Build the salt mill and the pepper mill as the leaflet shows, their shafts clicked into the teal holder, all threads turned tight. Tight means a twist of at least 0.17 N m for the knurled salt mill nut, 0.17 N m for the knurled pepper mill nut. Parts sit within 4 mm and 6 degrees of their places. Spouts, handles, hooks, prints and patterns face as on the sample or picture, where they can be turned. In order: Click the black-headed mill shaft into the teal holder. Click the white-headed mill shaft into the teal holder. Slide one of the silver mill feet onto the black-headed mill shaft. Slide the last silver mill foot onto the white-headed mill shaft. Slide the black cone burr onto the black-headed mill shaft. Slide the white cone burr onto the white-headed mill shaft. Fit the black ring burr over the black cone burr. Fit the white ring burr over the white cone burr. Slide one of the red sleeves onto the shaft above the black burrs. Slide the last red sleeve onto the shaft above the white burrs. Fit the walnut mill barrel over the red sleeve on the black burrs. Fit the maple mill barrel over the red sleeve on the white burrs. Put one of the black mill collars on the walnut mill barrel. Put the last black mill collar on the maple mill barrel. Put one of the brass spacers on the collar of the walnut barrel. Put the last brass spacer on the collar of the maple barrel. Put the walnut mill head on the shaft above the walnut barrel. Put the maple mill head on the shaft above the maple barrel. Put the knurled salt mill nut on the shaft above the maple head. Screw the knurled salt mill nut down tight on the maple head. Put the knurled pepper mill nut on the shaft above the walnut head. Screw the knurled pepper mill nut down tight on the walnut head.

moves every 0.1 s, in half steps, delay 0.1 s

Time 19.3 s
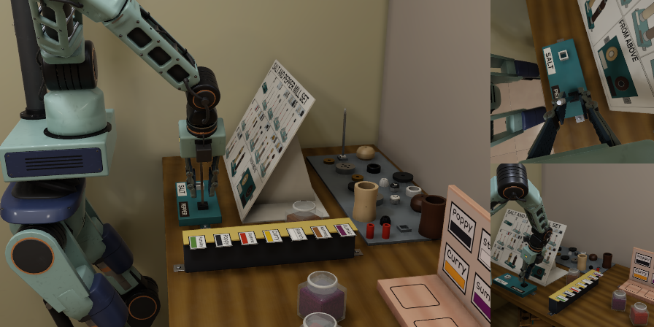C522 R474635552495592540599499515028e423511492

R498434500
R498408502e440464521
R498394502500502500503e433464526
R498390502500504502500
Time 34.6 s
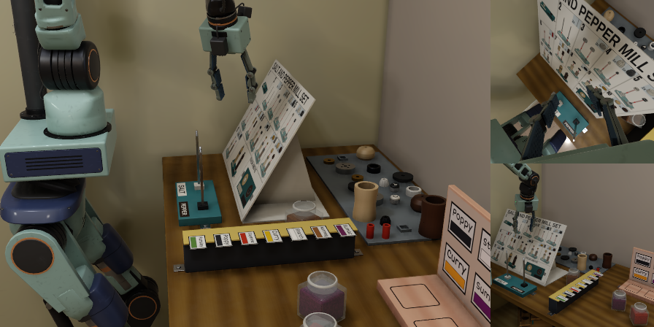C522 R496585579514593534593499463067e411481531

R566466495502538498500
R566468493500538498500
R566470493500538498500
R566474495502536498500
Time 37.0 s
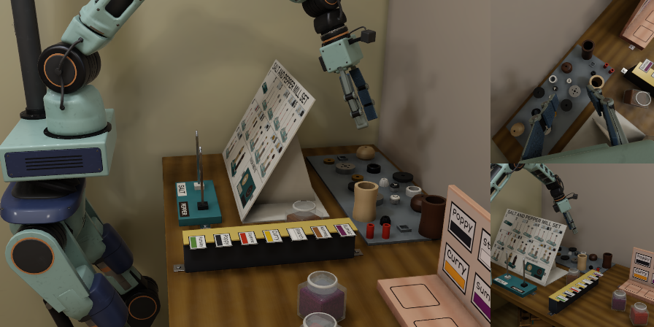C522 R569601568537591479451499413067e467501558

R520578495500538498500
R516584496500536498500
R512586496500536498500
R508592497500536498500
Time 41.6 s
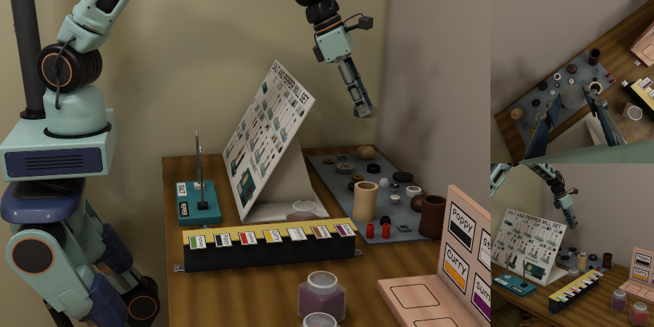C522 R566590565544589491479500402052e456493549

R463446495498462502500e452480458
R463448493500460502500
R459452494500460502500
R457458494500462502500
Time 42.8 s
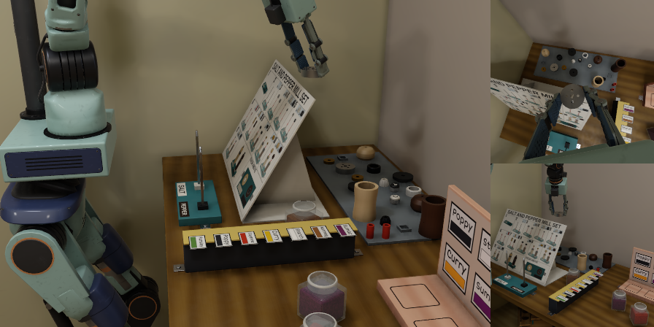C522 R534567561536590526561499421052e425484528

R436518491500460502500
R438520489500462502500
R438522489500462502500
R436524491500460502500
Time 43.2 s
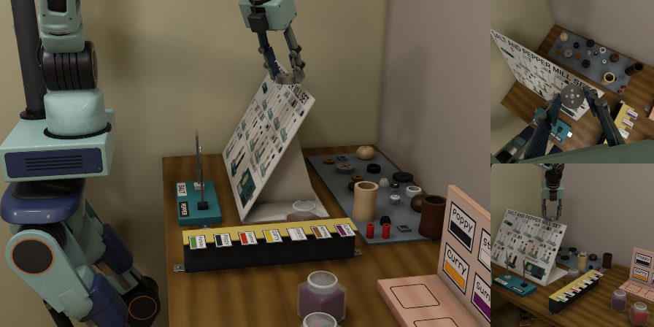C522 R520570559527590535582498442052e418487519

R436526489500460502500
R436526489500462502500
R434528489500462502500
R432528490500460502500
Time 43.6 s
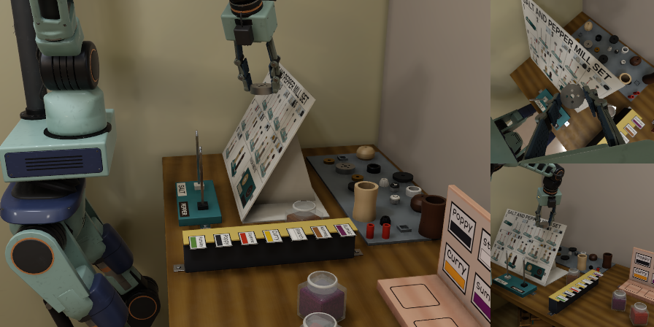C522 R507576557515590541595499468052e413492509

R434530489498462502500
R434532487498462502500
R428536488500460502500
R427540486500460502500
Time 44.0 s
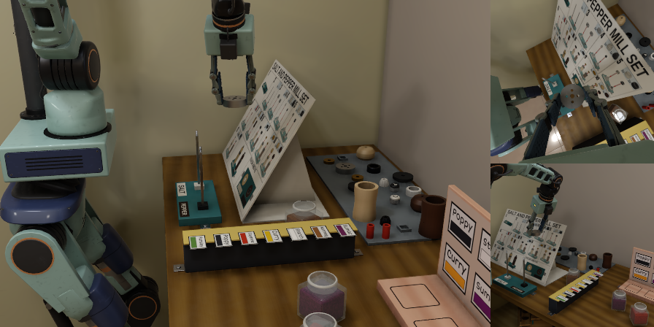C522 R492582554502590543600499497052e408498501

R430548488500462502500
R438554489498464502500
R456558492498472500500
R481552497500482500500
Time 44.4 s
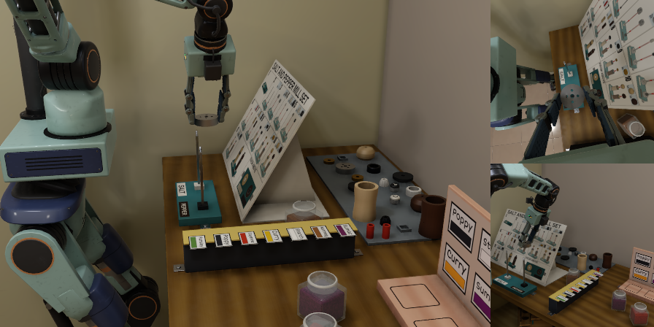C522 R477593552489590542597499526052e405505494

R494532501
R500510500
R500500500498500500500
hold
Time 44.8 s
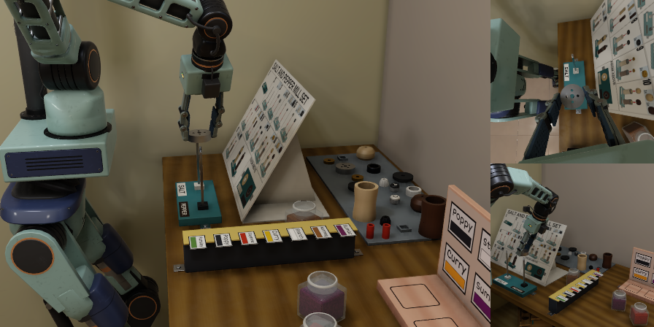C522 R474600552486590541594499533052e407508492

hold
hold
hold
R503520495504500499500
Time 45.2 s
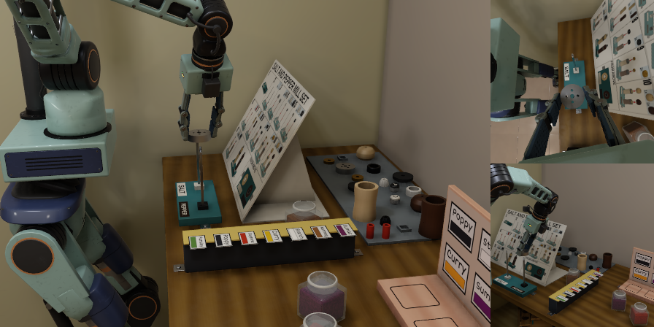C522 R474600552486590541594500534052e408507492

R503540493
R503546495504500501500
R502542500
R500546500
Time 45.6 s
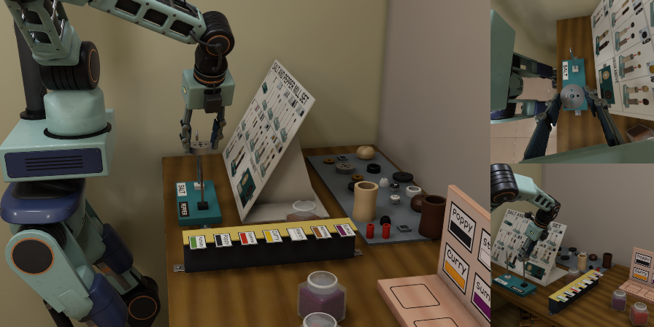C522 R475609551485589544594500534052e411512489

R500556498
R502574498
R502588498
R502592498498502498500
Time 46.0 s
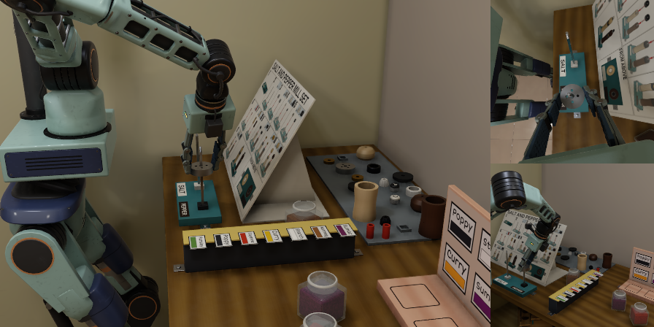C522 R475622551484589544594500534052e416516486

R502586498e536542483
R504568497e528538486
R504548497e521526491
R503530495e514514496
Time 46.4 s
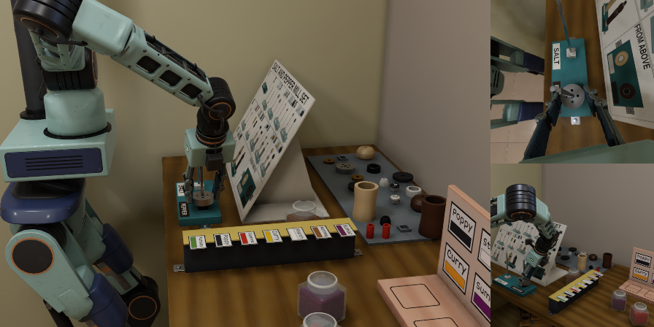C522 R475639551485589543594500533052e424526482

R503518495e508506499
hold
hold
hold
R504502497500500498513
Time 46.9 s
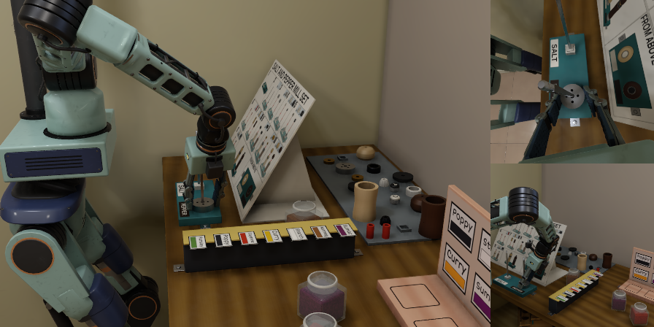C522 R475642551485589543594500533052e426528482

hold
hold
hold
R498486498
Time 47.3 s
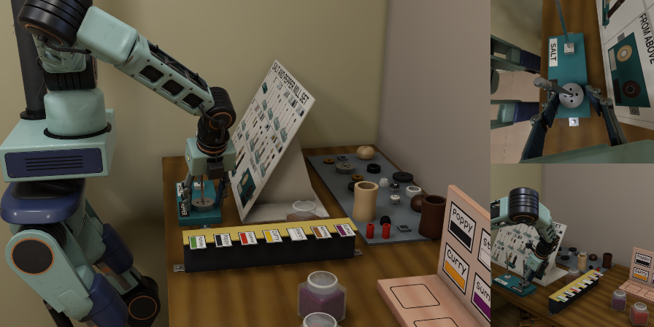C522 R475643551486589544594499533064e426528482

R498462500
R500432502
R498410502
R498396502
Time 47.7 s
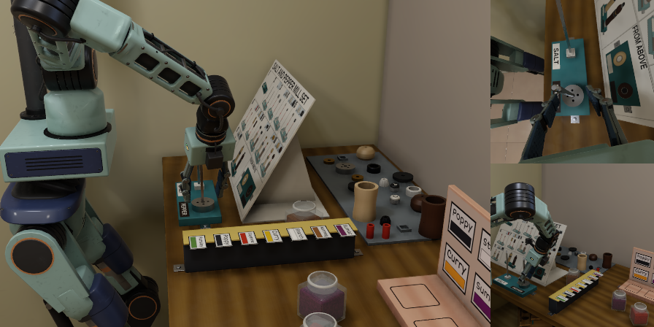C522 R475635551486589543594499533065e422523483

R498390502e452454521
R503390504500500502503e458460520
R509392507500502502500
R529402518502504502500
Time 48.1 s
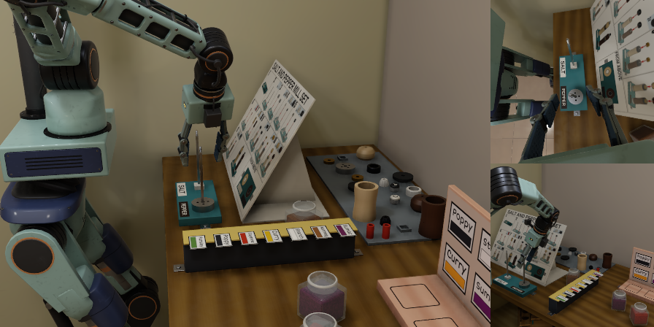C522 R475612551486590542594499533066e412512488

R555418531502506502500
R576430540502506502500
R585436546502508500500
R585442546500508500500
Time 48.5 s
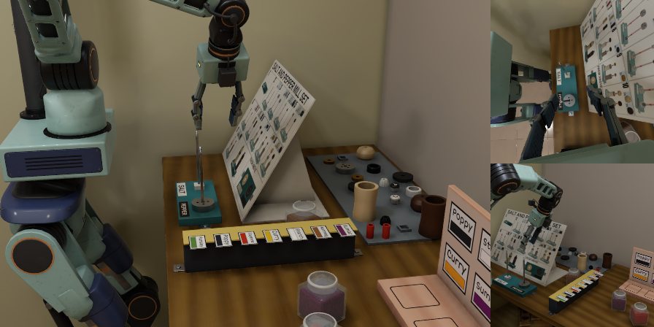C522 R486593556488589543596499529068e416506494

R587444546500508500500
R589448546502510500500
R589448546502510498500
R587452544500510498500
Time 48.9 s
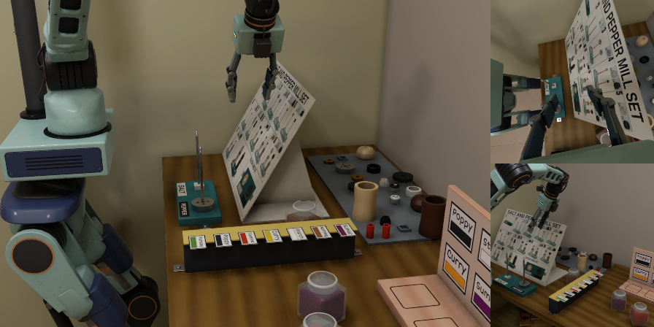C522 R505581566490589544597500523068e432504502

R590452548500510498500
R592458551500510498500
R592470551500510498500
R595484555500512498500e580528549
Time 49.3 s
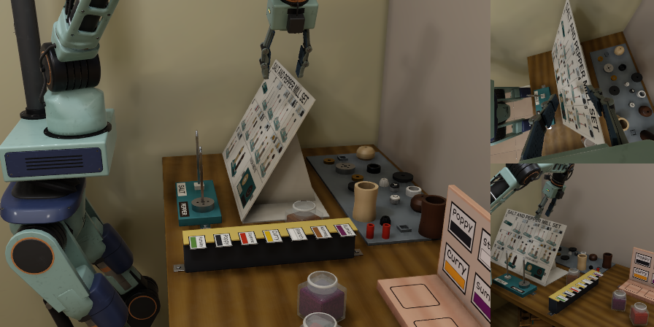C522 R524571576493590544599500516068e448504511

R591504556500512498500
R585528557502510498500
R579550557501510496500
R568568555500512498500
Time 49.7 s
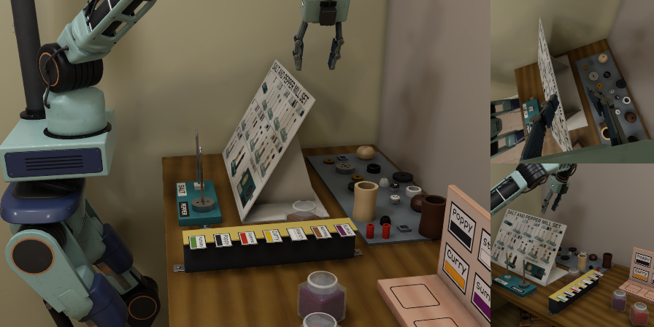C522 R543571588496590544600501509068e465512523

R555582549500512498500
R544594542500510498500
R537600535499510496500
R531602534500510498500
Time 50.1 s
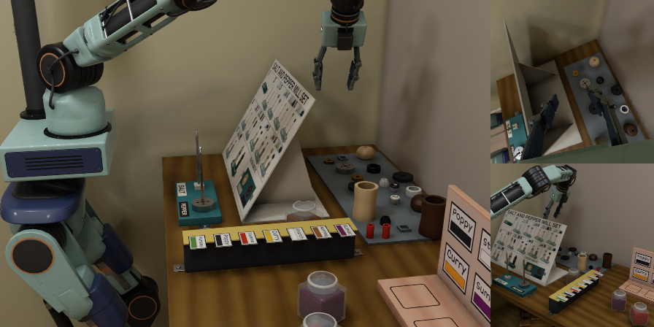C522 R556588599499590544600501501068e477521532

R527602534500510498500e530550514
R527606534500510498500
R527606533500508498500
R526602529500508498500
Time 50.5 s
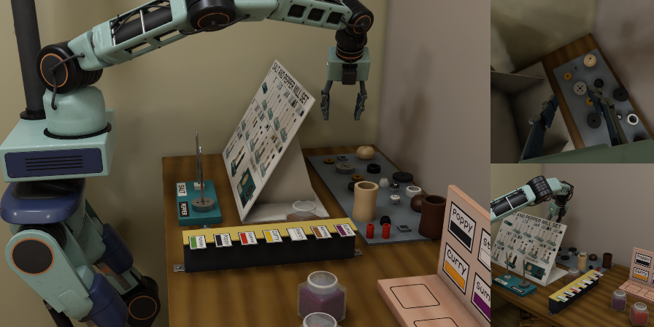C522 R562611607502590544600500494068e484532536

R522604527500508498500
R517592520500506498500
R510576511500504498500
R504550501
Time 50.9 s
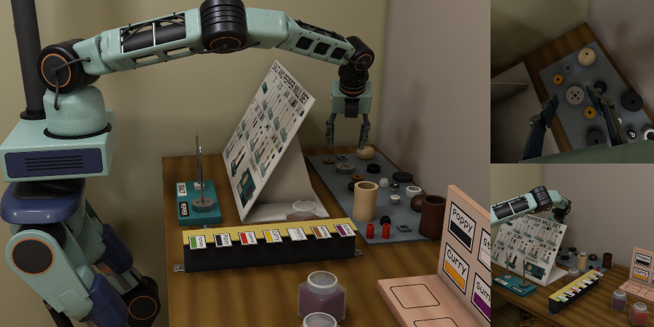C522 R567632613504590543599500490068e489544542

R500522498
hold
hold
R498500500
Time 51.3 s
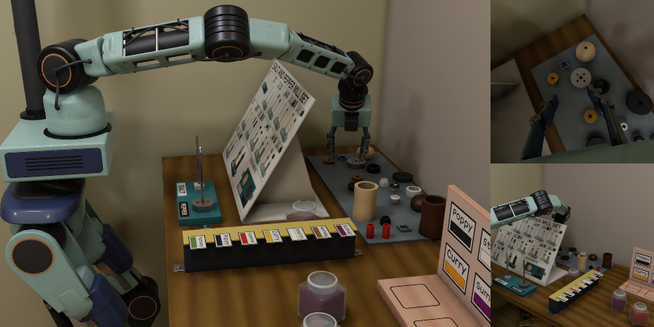C522 R567639613506590543599499489068e490547542

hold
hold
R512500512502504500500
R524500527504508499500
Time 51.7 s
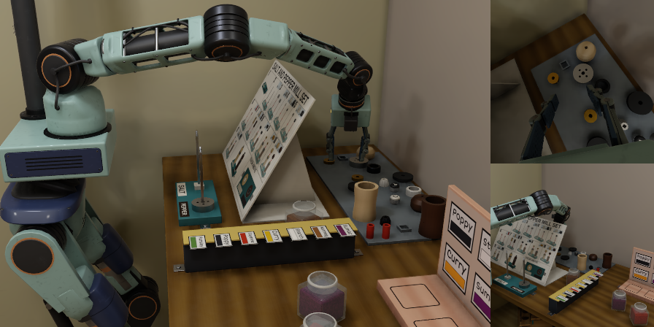C522 R567639613506590543599499488068e490547543

R534500540506512499500
R539498543506516499500
R536500539506514499500
R529500534504510499500
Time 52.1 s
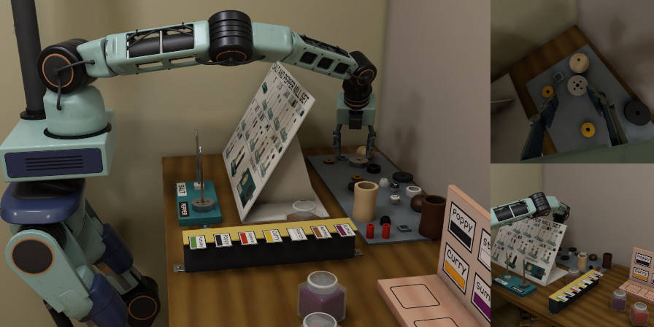C522 R573639620509588546598500480068e492551549

R517500518502506498500
R505500505
hold
hold
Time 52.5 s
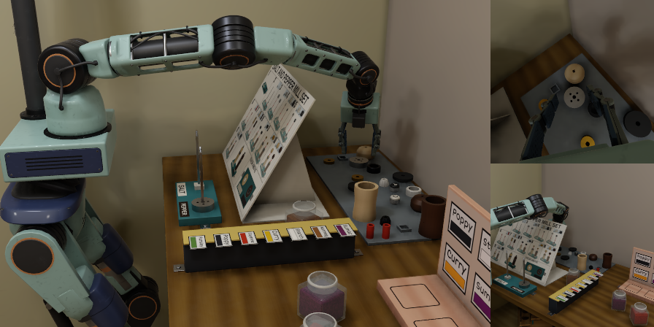C522 R577639625512588547597499476068e493553554

R502516500
R504532499
R502538500
R500530500
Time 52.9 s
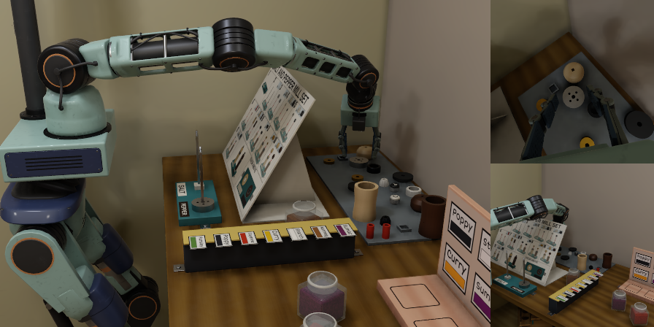C522 R578642625512588547597499475068e493556555

R500516500
hold
hold
R500500500500500500478
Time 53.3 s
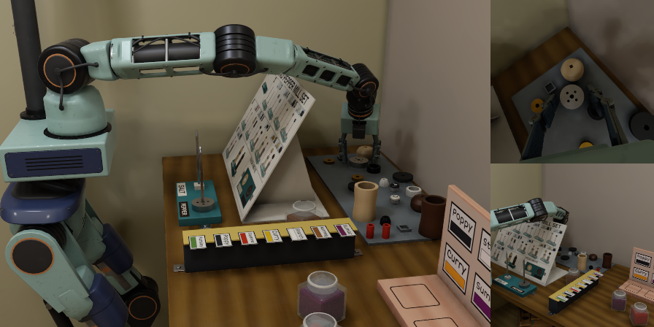C522 R578646625512588547597499476068e494558555

hold
hold
hold
hold
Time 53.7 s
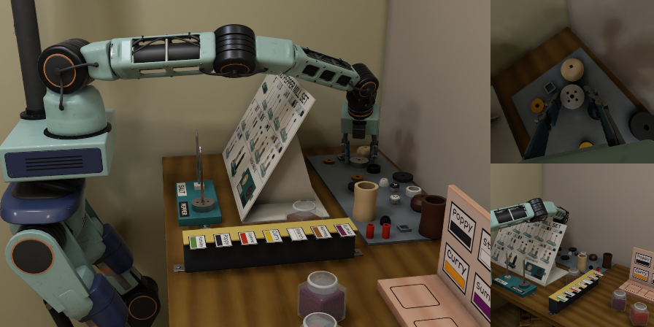C522 R578646625513588547597499476051e494558555

hold
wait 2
R500474500e499490492
R498444500
R495414497500494500500
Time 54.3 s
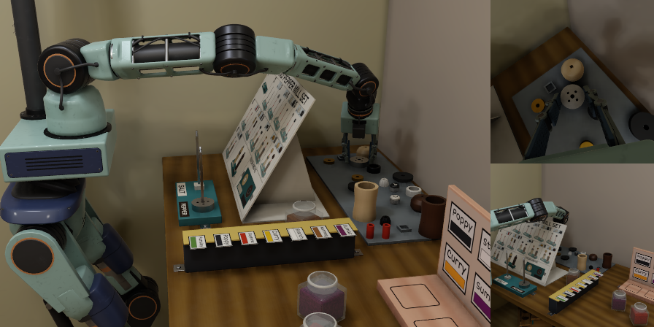C522 R578643625513588547597499475051e493555554

R489398495500486500500
R480390491500480502500
R472390486500478502500
R463394483500478502500
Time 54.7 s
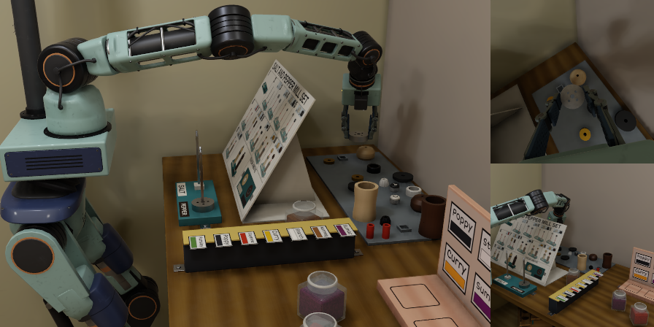C522 R576624624509588547599499484051e492547552

R456398478500476500500
R452400477500474500500
R450402473500472502500e481460479
R443404472500470502500e481464479
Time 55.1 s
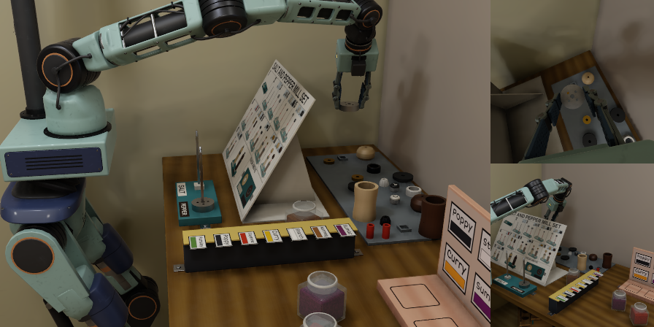C522 R566598618499588548600499504051e486532546

R441410470500470502500e479464479
R433418467500472502500
R422426465498470502500
R411440460498470502500
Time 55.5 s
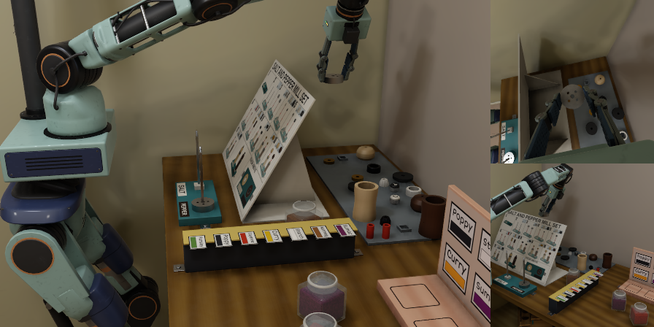C522 R554582613490588547598499522051e482525541

R405458459500470502500
R397476458500470502500
R395492458500470502500e451474438
R393506459498468502500e453482438
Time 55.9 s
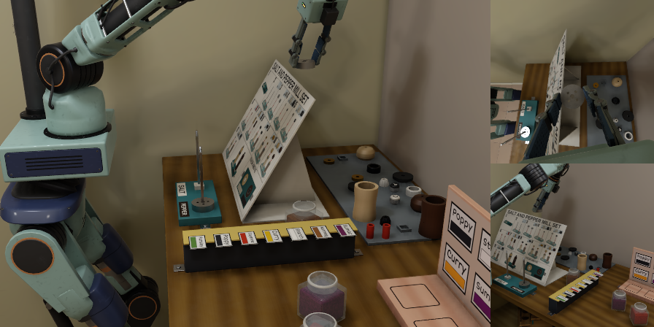C522 R534571604481588544591499542051e471515530

R393518459499470504500e453486442
R397528460501472504500e454488448
R398536462500472502500e454492450
R400540462500472502500e455496454
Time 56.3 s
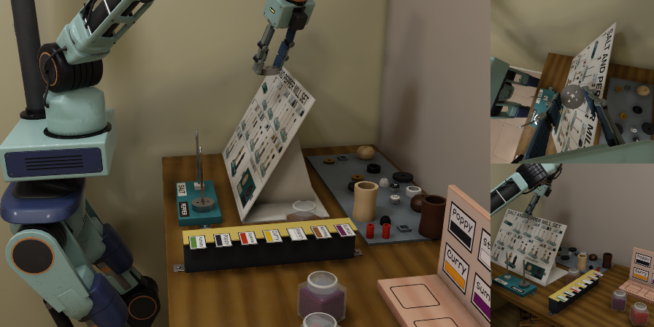C522 R511574596472588538579499561051e460510517

R400544464500472502500e458500458
R402546466500474502500e460504457
R404548465498476502500
R406552465498478502500
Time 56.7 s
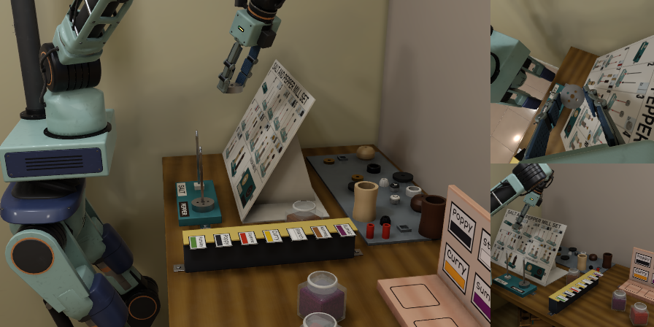C522 R490583588465588532566499576051e450510507

R415558468500480502500
R445560480500484502500
R474554490500490502500
R493534497
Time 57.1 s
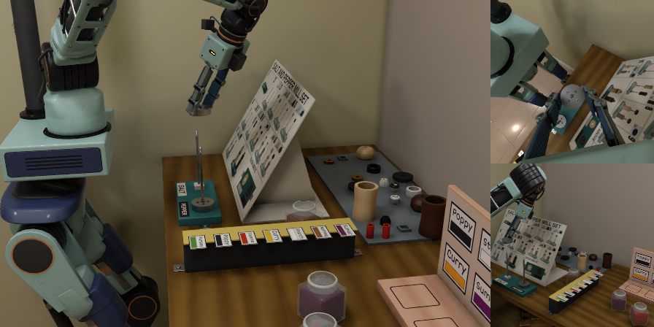C522 R473595582460588526554500584051e444512500

hold
R500500500
hold
R500504500
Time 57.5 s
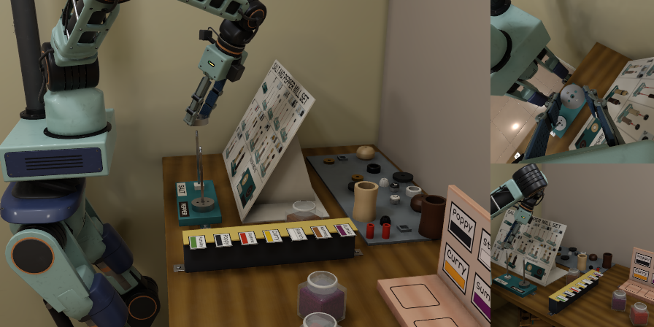C522 R472600581459588525552500585051e445513500

R497520496502500500500
R495538495504498497500
R495544497
R500544500
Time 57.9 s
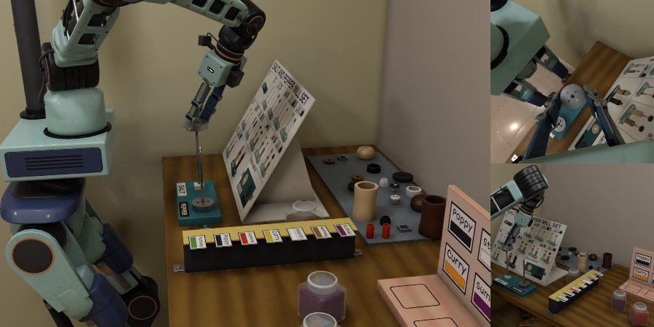C522 R471604581459588526552498586051e446515499

R500548500
R502556500
R502574500
R502588500
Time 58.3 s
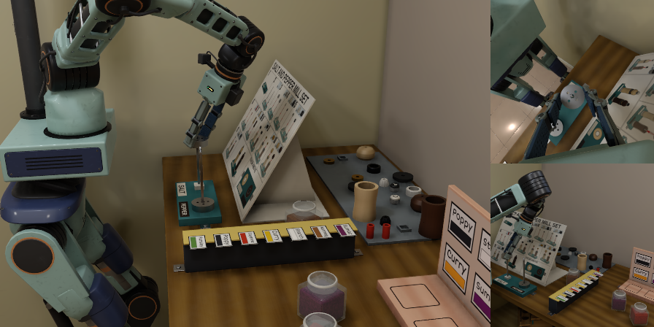C522 R471615581459588526551498586051e450520498

R502594498e536550497
R502588498
R504568497
R504548499
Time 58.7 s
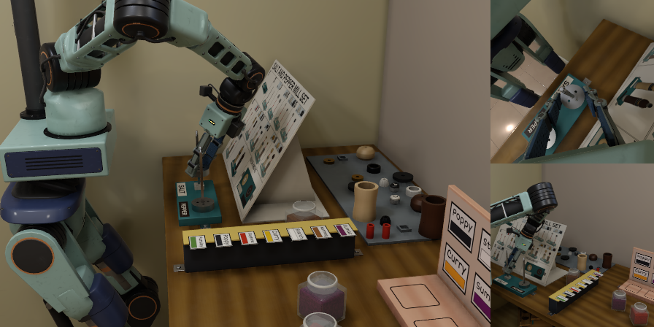C522 R471634581459587526551498586051e458530498

R504530499
R504518497
R504508497
hold
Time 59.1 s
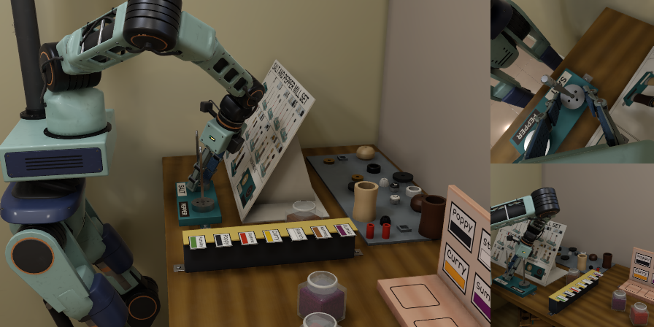C522 R471642581459587526551498586051e461534498

hold
R504504497500500498514
hold
hold
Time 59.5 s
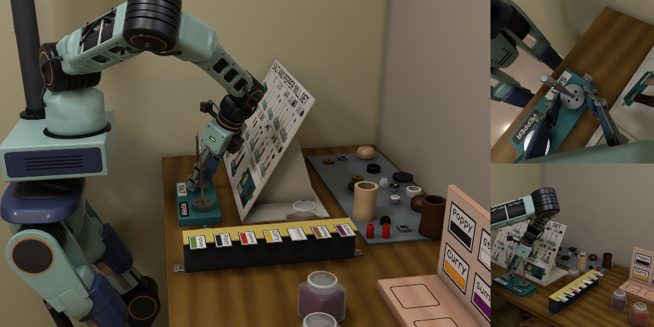C522 R471643581460588526551498586054e461534498

hold
R500498500500500500500
hold
R500486500
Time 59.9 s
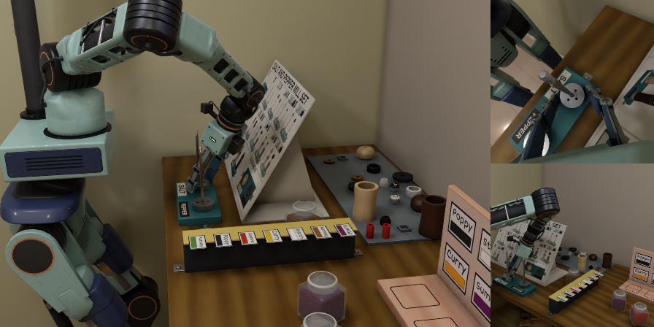C522 R471643580460588526552498586065e461534498

R500460500
R498430500
R496408501e461452496
R498392502e457450496
